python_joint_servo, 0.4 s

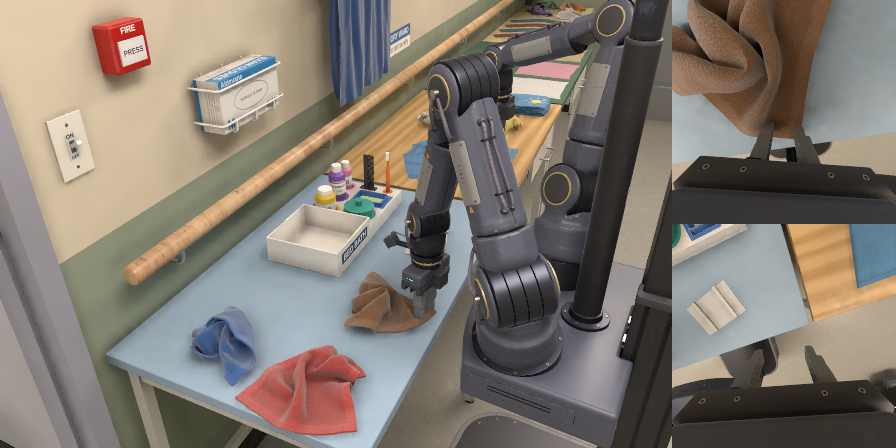R joints 29 -4 3 107 -19 68 -10, 314 -410 223, 0 0 -100, -17 -99 0, 58. L joints -50 41 -22 133 -9 19 31, 281 62 22, 0 0 -100, -17 -99 0, 29. Torso joints 450. Base. Camera -128 1002 830, 48 -72 -50, -84 -53 -4
right.servo_j([0.509, -0.063, 0.051, 1.872, -0.336, 1.192, -0.182])
right.gripper.move(0.058)
left.servo_j([-0.879, 0.711, -0.383, 2.326, -0.152, 0.331, 0.534])
left.gripper.move(0.029)
torso.move(0.450)
base.move(0.000, 0.000, 0.000)

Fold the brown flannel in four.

left.servo_j([-0.869, 0.748, -0.380, 2.325, -0.150, 0.297, 0.535])
